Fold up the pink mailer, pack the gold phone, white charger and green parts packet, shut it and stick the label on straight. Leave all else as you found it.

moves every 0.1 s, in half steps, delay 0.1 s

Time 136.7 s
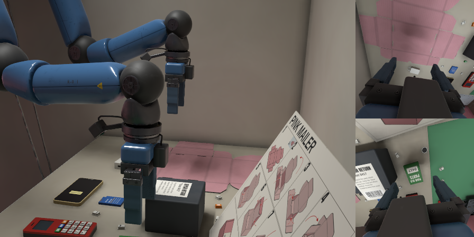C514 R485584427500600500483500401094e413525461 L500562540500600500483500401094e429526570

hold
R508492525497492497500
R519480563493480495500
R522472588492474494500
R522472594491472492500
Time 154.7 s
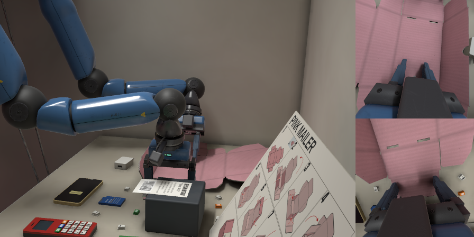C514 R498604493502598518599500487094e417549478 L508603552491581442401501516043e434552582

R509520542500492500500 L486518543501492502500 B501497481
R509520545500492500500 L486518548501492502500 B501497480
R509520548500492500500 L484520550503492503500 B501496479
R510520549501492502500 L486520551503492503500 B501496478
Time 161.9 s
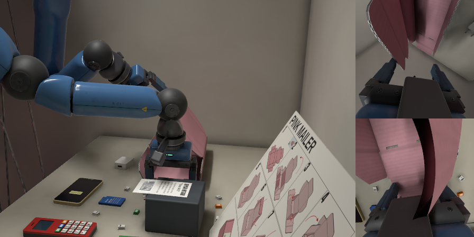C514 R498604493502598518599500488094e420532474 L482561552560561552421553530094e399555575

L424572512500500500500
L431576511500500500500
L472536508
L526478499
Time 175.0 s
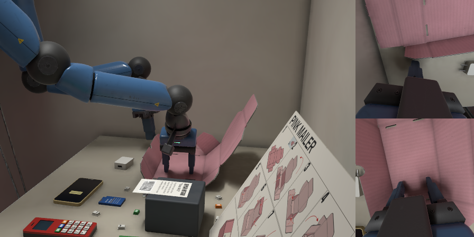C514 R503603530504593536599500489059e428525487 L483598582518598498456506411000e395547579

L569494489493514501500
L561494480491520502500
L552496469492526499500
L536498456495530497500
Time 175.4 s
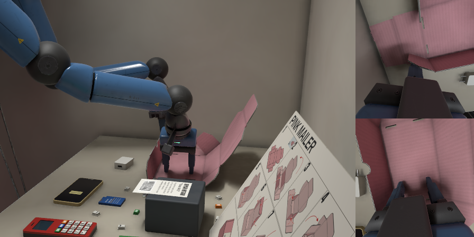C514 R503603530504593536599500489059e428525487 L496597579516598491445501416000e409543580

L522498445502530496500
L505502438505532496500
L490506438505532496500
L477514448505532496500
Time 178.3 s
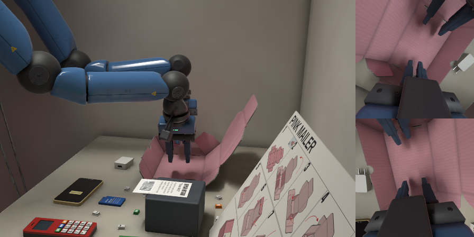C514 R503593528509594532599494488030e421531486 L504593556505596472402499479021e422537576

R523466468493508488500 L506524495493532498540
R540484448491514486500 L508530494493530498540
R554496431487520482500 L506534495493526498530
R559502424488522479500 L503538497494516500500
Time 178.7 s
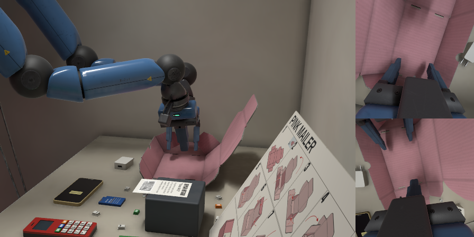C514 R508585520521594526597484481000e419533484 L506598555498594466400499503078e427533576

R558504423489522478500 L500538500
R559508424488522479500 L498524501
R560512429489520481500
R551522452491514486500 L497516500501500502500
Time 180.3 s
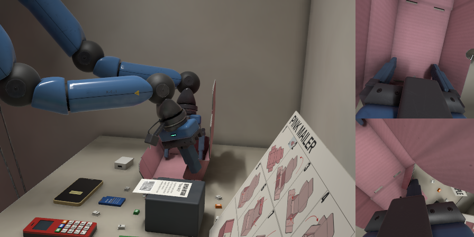C514 R514594506541591506577469444000e413537482 L506603554496593464401500511093e431530577

R510516570511520517500
R520524561512522514500
R528532549510520512500
R523524530505514509500
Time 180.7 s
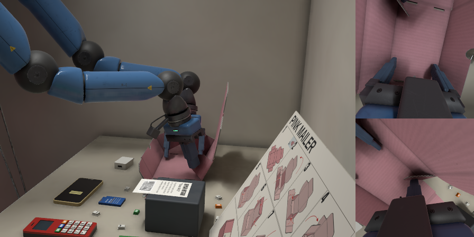C514 R515598522531595507568484429000e426526492 L506603554496593464401500511093e431530577

R510510512
R490488501503506503500
R466464494505512506500
R451448492506518508500
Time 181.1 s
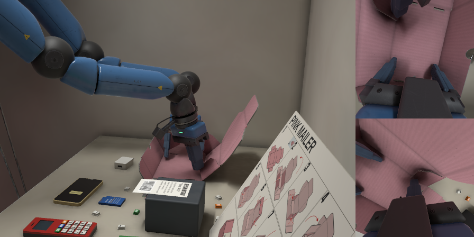C514 R516599525528596507564487424000e427524493 L506603554496593464401500511093e431530577

R441450489506520508500
R436460483505518509500
R423472473505518509500
R409482464504520507500
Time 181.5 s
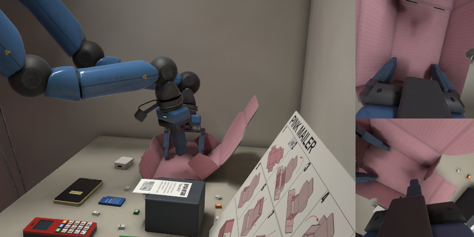C514 R501587521523597508552495415000e412537487 L506603554496593464401500511093e431530577

R401490457504522507500
R403492456506520508500
R414494463505518506500
R429500468502516506500
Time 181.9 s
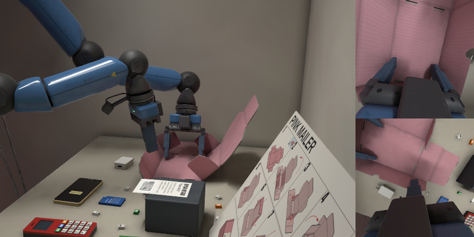C514 R483584514521597509540500408000e398544481 L506603554496593464401500511093e431530577

R449514477502510506500
R472532485501506504500
R489564493
R500588497
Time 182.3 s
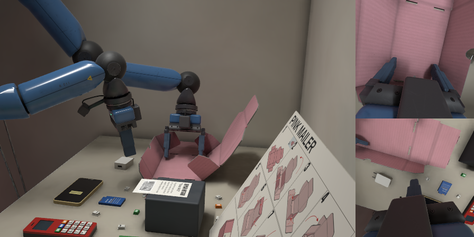C514 R470589508519598509532503405000e386548476 L506603554496593464401500511093e431530577

R523562493500504500500
R551518489501508502500
R566494489501510502500
R566490494503512500500
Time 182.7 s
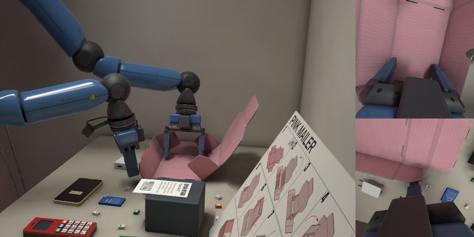C514 R477598506518598509528504404000e393546477 L506603554496593464401500511093e431530577

R562492508503516500500
R558494522503516500500
R548496541503516500500
R535498554504518502500
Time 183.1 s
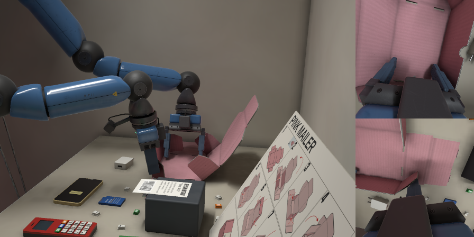C514 R488597508519598509518506402000e401543480 L506603554496593464401500511093e431530577

R520504561504520502500
R506510563504520502500
R492516559504518502500
R483520548503516500500
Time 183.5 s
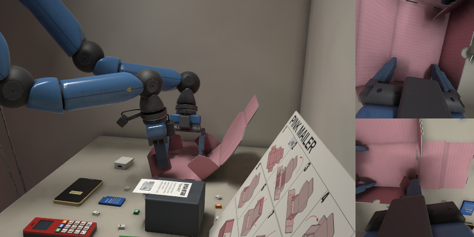C514 R493597521519598509504509400000e408539486 L506603554496593464401500511093e431530577

R488516529501510502500
R496504508
R510474494501504504500
R518444485501506507500
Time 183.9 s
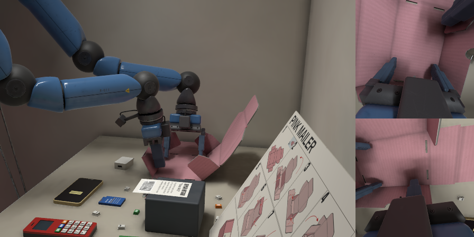C514 R490600527518598509496509401000e407539488 L506603554496593464401500511093e431530577

R524428482501506510500
R521432482499506511500
R515456487
R507484496500502503500
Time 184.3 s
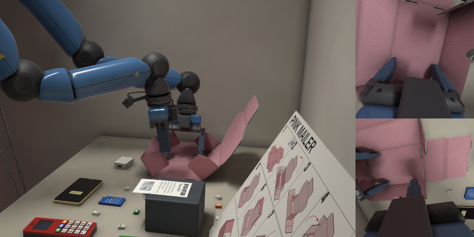C514 R494586524513599508491509401000e413536489 L506603554496593464401500511093e431530577

R503500500
hold
hold
hold
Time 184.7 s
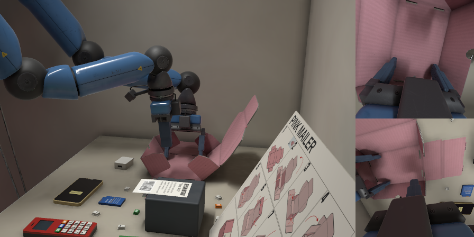C514 R494584523512599508490509401000e414535489 L506603554496593464401500511093e431530577

hold
R503504500
hold
hold
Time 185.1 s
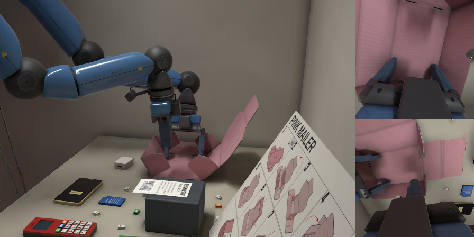C514 R494584523512599508490509401000e414535489 L506603554496593464401500511093e431530577

hold
R512492458500502506540
R520484415499502511540
R520486397497500513540
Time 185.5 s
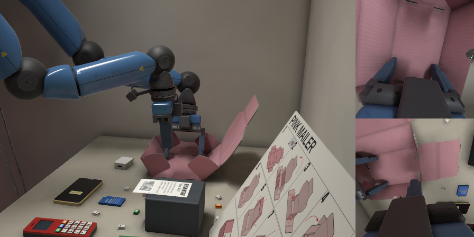C514 R496582517509599508489509401000e415535487 L506603554496593464401500511093e431530577

R516496398493500511540
R511506417492500509540
R508518441494500508540
R505534462495500504540
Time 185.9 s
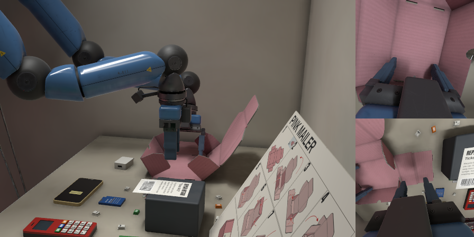C514 R498583496501600504488504401060e420533479 L506603554496593464401500511093e431530577

R503548476497500503535
R504574489
R505590496
R501582502502500499500
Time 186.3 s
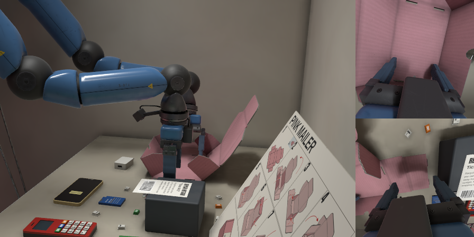C514 R499595492499600502488502401094e420533478 L506603554496593464401500511093e431530577

R502558506
R505528512504500499500
R505506519509500498500
R503502516
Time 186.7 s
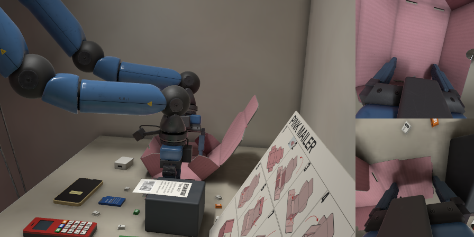C514 R499605494501600505488505401094e421532478 L506603554496593464401500511093e432530577

R502498512
R503488513504500499500
R503474513506500498500
R504464517507500496500
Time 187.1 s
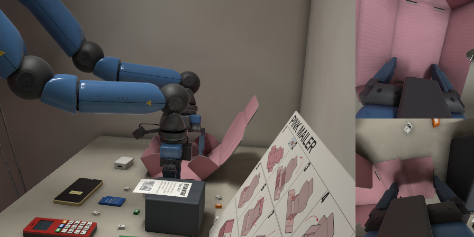C514 R499603494501600506488506401094e421533478 L506603554496593464401500511094e431531577

R504462523507500496500
R504464530506500495500
R505466537506500495500
R506472542507500496500
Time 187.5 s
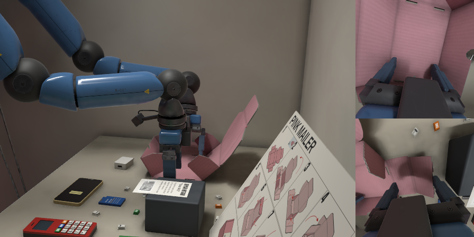C514 R499594497505600508488509401094e419534479 L506603554496593464401500511094e431530577

R507482549507500496500
R508498559509500495500
R507516562
R506546545
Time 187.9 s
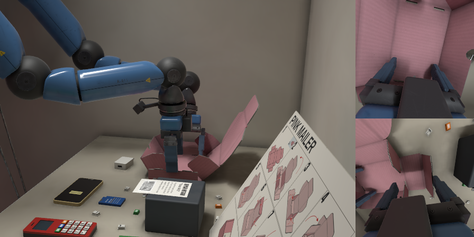C514 R501588508508599510488511401094e420533483 L506603554496593464401500511093e432530577

R503574519
R502596499
R508562494510498499500
R503532500
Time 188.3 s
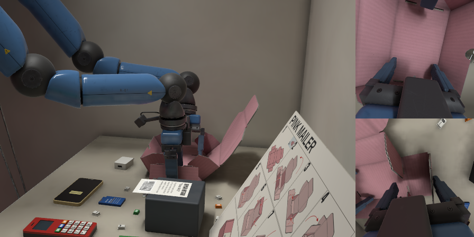C514 R501601509506599512489512401094e421532483 L506603555496593464401500511093e431531577

R501510510504500499500
R502488512500500497500
R503470516502500496500
R505456527502500496500
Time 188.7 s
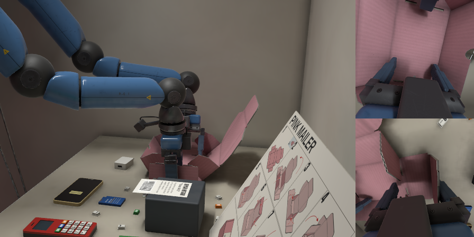C514 R501601509507599512489513401094e420532483 L506603555496593464401500511093e431531577

R508450540503500495500
R509458558502500493500
R511472569504500492500
R510492578506500492500
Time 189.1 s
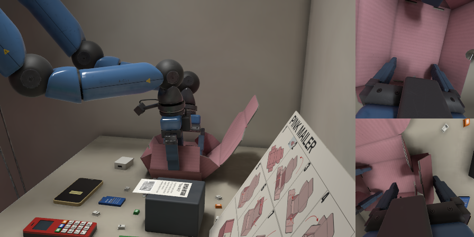C514 R502588517512599509489511401094e419532487 L506603555496594465401500511094e432530577

R511506575508500494500
R509486548509500495500
R504458515509500495500
R502434493508500494500
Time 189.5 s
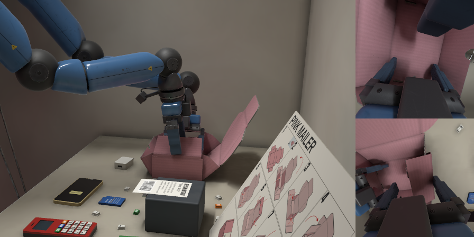C514 R503582527516598510489512401094e420531491 L506603555496593464401500512093e431531577

R501434486 L500510500
R499454477502500496500 L501472504503498500500
R500470466502500496500 L501430507504498499500
R495486441502500496500 L502406512506500498500
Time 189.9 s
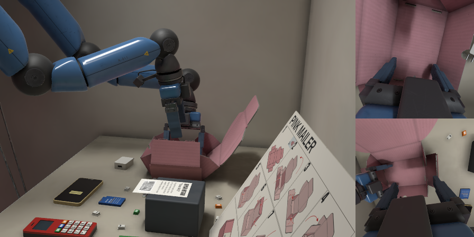C514 R502571523519597512490514402094e418532489 L506599555496594465401500511094e430531577

R489496418502500493500 L499410517509500498500
R485502408502500493500 L503434526515500496500
R487504407502500493500 L508460535522500495500
R491506408500500494500 L515482545529498494500
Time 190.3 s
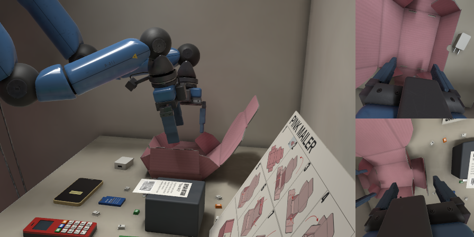C514 R500570502525596514491517402094e411538479 L507582561499597476401502512094e428533577

R492506416500502494500 L518494550532498491500
R496504449 L515504542526500491500
R499502483 L508512528519500495500
L503526513510500497500
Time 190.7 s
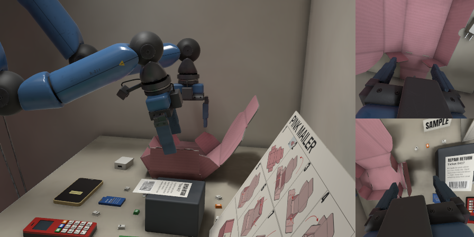C514 R499571490527595514490518402094e407541474 L510582569505600495401505512094e428533576

L501534504504500499500
L500526500
hold
R500500500
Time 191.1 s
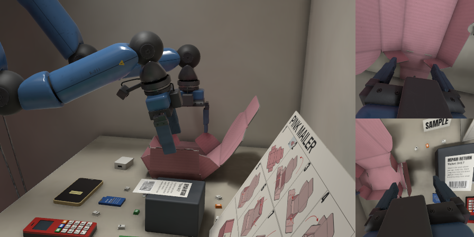C514 R499571491527595514490517402094e408541474 L511586570505600497401505512093e428533575

hold
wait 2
R500500500
R497498500
hold
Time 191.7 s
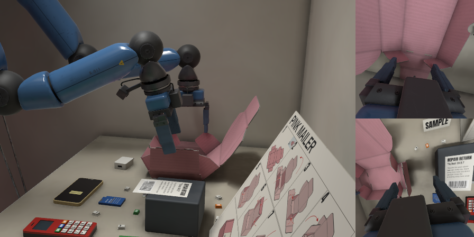C514 R498571491527595514490517402094e407541474 L511586570505600497401505512093e428533575

hold
hold
R500510482504498499460 L493512498500500500460
R497522466507498499460 L490516498500500503460
R495532473507500499460 L487520497500500506460
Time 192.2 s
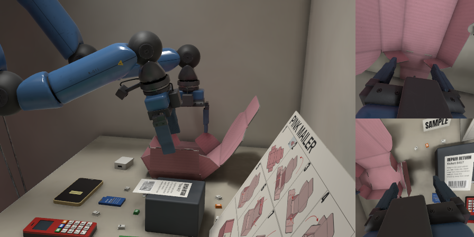C514 R498572488527595516491519402094e406541472 L511586570505600498401505512093e428533575

R499540490507500499460 L487526497500498506500
R502552506507500499473 L486530499500498506460
R506554516507498499500 L489530499501500507460
R504536515 L492528499501500507460
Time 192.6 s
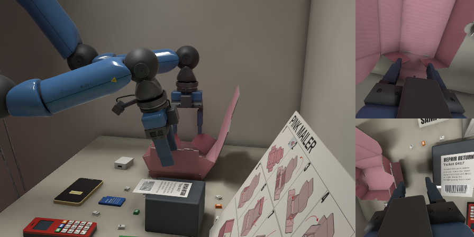C514 R497582486528594521491525404050e403543471 L509588570503600498401503511052e428533575

L493522498500500506471
hold
hold
hold
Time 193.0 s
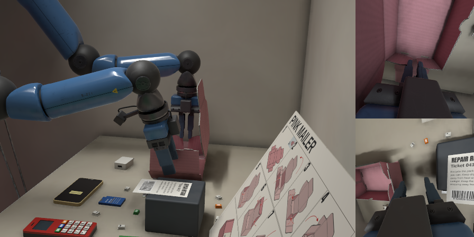C514 R498585488528593523492526404050e403543471 L508591569500600498401500511015e428533575

R500500500
R501502504503500500500
R505510525516500497500
R509518548530498496500
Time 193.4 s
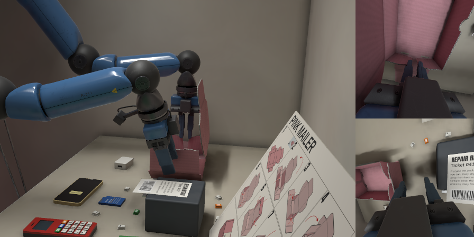C514 R498585489528593525492528404050e402543471 L508591569500600498401500511015e428533575

R509522558535496494500
R512516561535496492500
R513508568534498487500 L497508500
R514500572527500482500 L499510498
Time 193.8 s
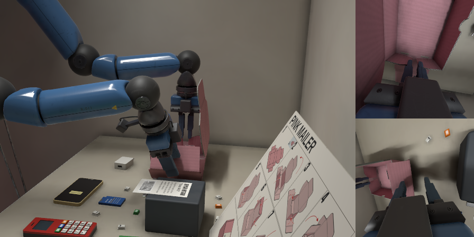C514 R500589500531583545496549413050e402543471 L508591569500600498401500511015e428533575

R514494569510502481500 L499512498498502501500
R515494561495506481500 L499512498
R516500550482510481500
R517504538475512482500
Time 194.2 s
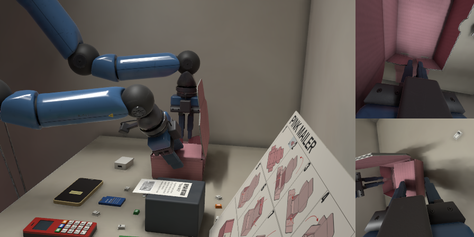C514 R503588515545574550502556417050e398544475 L508591569500600498401501512014e428532575

R515508524469512485500
R510512512466512487500
R509514505467512489500
R510516502465512490500
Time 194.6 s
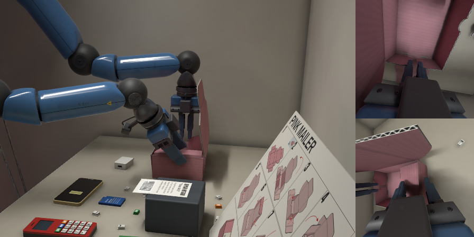C514 R505589520556577531499537407050e396545479 L508591569500600498401500512014e428532575

R510520499465514490500
R512522498467514491500
R512530493468512493500
R512536487472510492500
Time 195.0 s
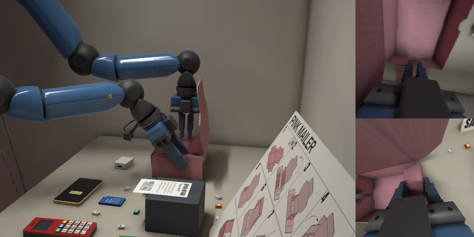C514 R508593520564577502491511401050e399543485 L508591569500600498401500512014e428532575

R509528489482506494500 L500512500
hold
hold
hold
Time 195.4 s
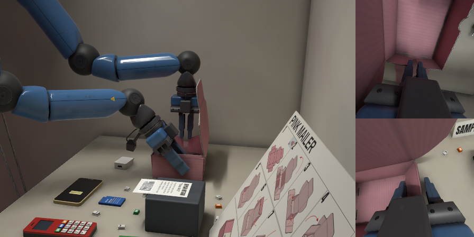C514 R509598519567574492488500401050e400542486 L508591569500600498401500512014e429532575

R502500493498502501460 L499506498
R501502489496502501460 L499500498
R501500489496502501460
R499500490498500501463
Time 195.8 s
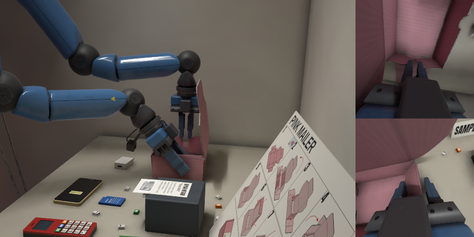C514 R509598517566574490487498401041e400542486 L508591569500600498401500512015e428533575

R499500493
hold
R501502502497502500500
hold
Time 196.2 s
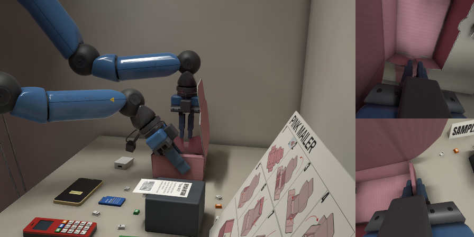C514 R508598516566575491488499401014e399543485 L508591569500600498401500512015e429532575

R501500502497502500495
hold
hold
hold
